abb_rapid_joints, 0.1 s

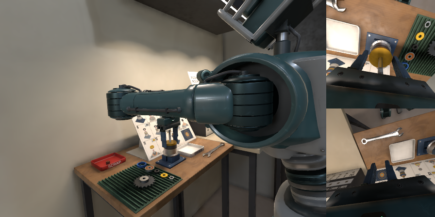R joints 103 57 -90 113 101 -98 56, 408 -242 1070, 0 -1 -100, -1 100 -1, 26. L joints 90 18 -91 94 90 -89 77, 443 17 974, 0 0 -100, -2 100 0, 69. Torso joints 416. Base. Camera -59 558 1227, 70 -71 -13, -72 -70 -6
T_ROB_R: MoveAbsJ [103.3,57.0,-89.6,113.1,101.2,-98.4,56.1], vmax, fine, tool0;
T_ROB_R: g_MoveTo 25.9;
T_ROB_L: MoveAbsJ [89.7,17.6,-91.2,93.7,89.7,-88.6,77.2], vmax, fine, tool0;
T_ROB_L: g_MoveTo 68.5;
Set_torso [415.8];
Set_base [0.0,0.0,0.0];

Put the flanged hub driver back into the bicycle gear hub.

T_ROB_L: MoveAbsJ [92.2,17.6,-89.0,93.6,92.3,-91.4,77.1], vmax, fine, tool0;
Set_base [-0.1,0.1,0.0];
